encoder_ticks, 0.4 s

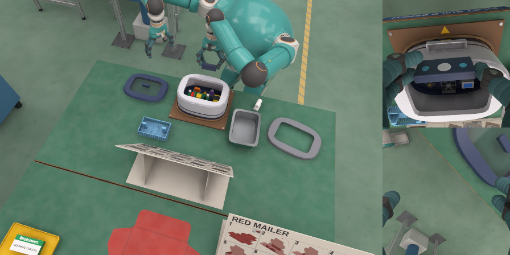R joints 113 83 -53 119 -69 105 -102, 425 -234 174, 0 0 -100, 98 -19 0, 109, tips 0 -63 145, 12 62 146, -12 62 147. L joints 134 42 -63 122 -68 100 -135, 323 4 174, 9 5 -99, -37 93 2, 61, tips 0 40 146, 12 -34 147, -12 -42 147. Torso joints 353. Base. Camera 1025 588 1100, -36 -37 -86, -71 70 0
3332,2992,1439,3401,1266,3243,888,109,0,-63,145,12,62,146,-12,62,147,3572,2525,1331,3440,1273,3184,509,61,0,40,146,12,-34,147,-12,-42,147,353,0,0,2048

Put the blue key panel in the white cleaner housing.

3334,2992,1440,3401,1268,3244,888,108,0,-64,145,12,62,146,-12,63,146,3516,2511,1280,3488,1192,3143,527,42,0,30,144,12,-30,146,-12,-30,146,352,0,0,2048
